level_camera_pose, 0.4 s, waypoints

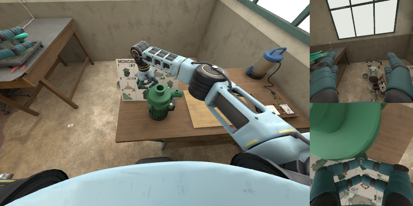R -41 481 417, 9 99 -8, -93 6 -36, 3, tips 19 -10 110, 19 9 109, -19 6 109, -19 -6 109. L -455 148 320, -12 7 99, 98 14 11, 112, tips 19 66 131, 19 -66 131, -19 -66 131, -19 66 131. Base. Camera 675, 0 85 53, 100 0 0
R490620354509599492407506464003t500500500i500500500m500500500r500500500 L386537330488507599598514511112t500500500i500500500m500500500r500500500 B500500500

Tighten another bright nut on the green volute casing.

R488621353509599492440499420010t500497500i500504500m500504500r500496500
